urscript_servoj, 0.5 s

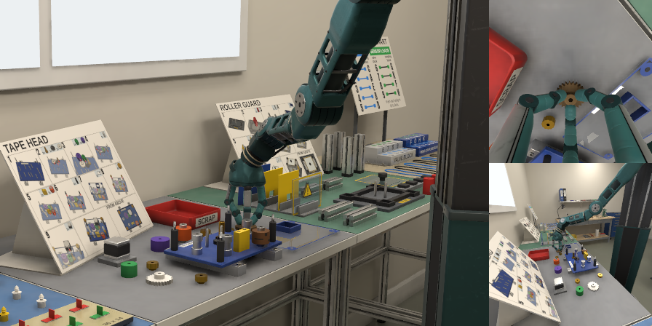R joints 65 33 42 35 -49 121, 337 -447 873, 0 0 -100, -92 40 0, 17, tips 0 -17 152, 15 9 152, -15 8 152. Torso joints 835. Base. Camera 201 1552 1401, 7 -98 -19, -100 -8 3
servoj([1.1396, 0.5797, 0.7386, 0.6047, -0.8574, 2.1140])
rq_move(225)
set_thumb([0.000, -0.017, 0.152])
set_index([0.015, 0.009, 0.152])
set_middle([-0.015, 0.008, 0.152])
set_torso([0.835])
set_base([0.000, 0.000, 0.0000])

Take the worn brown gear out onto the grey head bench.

servoj([1.1388, 0.5748, 0.7500, 0.5992, -0.8634, 2.1210])
rq_move(208)
set_thumb([0.000, -0.022, 0.152])
set_index([0.019, 0.011, 0.152])
set_middle([-0.018, 0.010, 0.152])
set_base([0.000, 0.000, 0.0001])
